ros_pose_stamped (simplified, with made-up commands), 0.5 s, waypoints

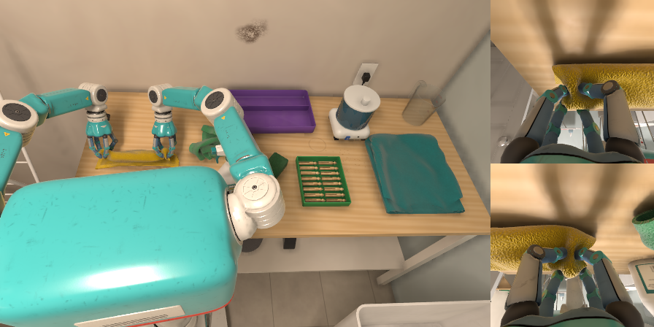R 446 -51 52, -49 7 -87, -71 -61 35, 19, tips 0 -18 120, 10 0 122, 0 14 123, -16 0 122. L 474 167 51, -49 7 -87, 51 -78 -35, 18, tips 0 21 120, 10 0 126, 0 -11 126, -9 0 125. Base. Camera -244 -152 992, 54 -15 -83, -18 -98 7
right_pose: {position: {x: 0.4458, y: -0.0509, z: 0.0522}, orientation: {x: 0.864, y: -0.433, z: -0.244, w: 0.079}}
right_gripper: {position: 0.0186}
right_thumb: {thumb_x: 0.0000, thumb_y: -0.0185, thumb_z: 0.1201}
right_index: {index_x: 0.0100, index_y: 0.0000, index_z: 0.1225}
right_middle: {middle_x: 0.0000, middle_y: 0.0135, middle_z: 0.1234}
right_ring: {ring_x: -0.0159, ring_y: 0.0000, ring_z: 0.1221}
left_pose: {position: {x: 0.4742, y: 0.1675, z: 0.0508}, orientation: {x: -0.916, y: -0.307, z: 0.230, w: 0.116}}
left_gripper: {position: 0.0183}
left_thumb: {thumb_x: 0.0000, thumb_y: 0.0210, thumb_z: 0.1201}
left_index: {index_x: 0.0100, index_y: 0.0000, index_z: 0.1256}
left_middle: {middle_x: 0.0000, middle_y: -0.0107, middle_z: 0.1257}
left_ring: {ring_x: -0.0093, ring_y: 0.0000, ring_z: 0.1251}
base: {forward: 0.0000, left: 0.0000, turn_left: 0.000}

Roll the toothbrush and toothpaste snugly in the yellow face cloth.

right_pose: {position: {x: 0.5026, y: -0.0605, z: 0.0337}, orientation: {x: 0.891, y: -0.446, z: -0.074, w: 0.024}}
right_gripper: {position: 0.0036}
right_thumb: {thumb_x: 0.0000, thumb_y: -0.0043, thumb_z: 0.1121}
right_index: {index_x: -0.0210, index_y: 0.0000, index_z: 0.0993}
right_middle: {middle_x: 0.0000, middle_y: -0.0184, middle_z: 0.1001}
right_ring: {ring_x: 0.0131, ring_y: 0.0000, ring_z: 0.1031}
left_pose: {position: {x: 0.5309, y: 0.1585, z: 0.0319}, orientation: {x: -0.945, y: -0.317, z: 0.067, w: 0.035}}
left_gripper: {position: 0.0034}
left_thumb: {thumb_x: 0.0000, thumb_y: 0.0067, thumb_z: 0.1129}
left_index: {index_x: -0.0301, index_y: 0.0000, index_z: 0.0960}
left_middle: {middle_x: 0.0000, middle_y: 0.0283, middle_z: 0.0957}
left_ring: {ring_x: 0.0266, ring_y: 0.0000, ring_z: 0.0960}
base: {forward: -0.0002, left: 0.0000, turn_left: 0.000}
